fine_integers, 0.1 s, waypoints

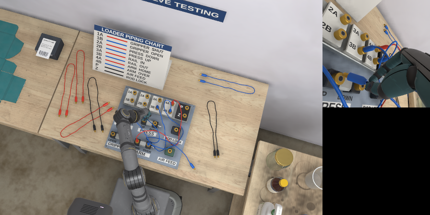R 490 129 109, -16 -28 -95, 87 -50 0, 0, tips 13 34 104, 13 48 105, 5 37 57. Base. Camera 31 -60 1957, 28 7 -96, 29 -96 2
49028,12947,10854,25459,14784,-4257,0,1312,3440,10392,1349,4757,10480,546,3684,5656,0,0,0

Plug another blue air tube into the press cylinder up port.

49019,13120,10727,24953,14489,-5258,0,1318,3767,10289,1447,4459,10384,542,3689,5624,-27,18,0
